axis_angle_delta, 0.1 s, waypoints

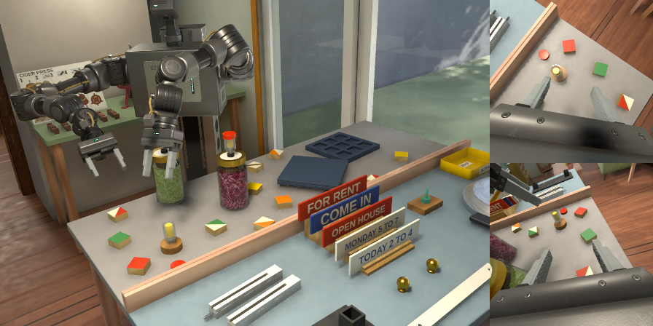R 667 -67 168, 65 57 -51, 62 -78 -7, 72. L 757 113 201, 49 -12 -86, -40 -91 -11, 72. Base. Camera 1856 521 737, -90 -14 -41, -12 99 -6

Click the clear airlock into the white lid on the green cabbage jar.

right position: 4.3 -0.9 -3.8; rotation: -0.45 0.35 -0.82 1.1
left position: 2.5 1.0 -3.0; rotation: -0.33 -0.41 0.85 10.0
base: 0.0 0.0 0.0
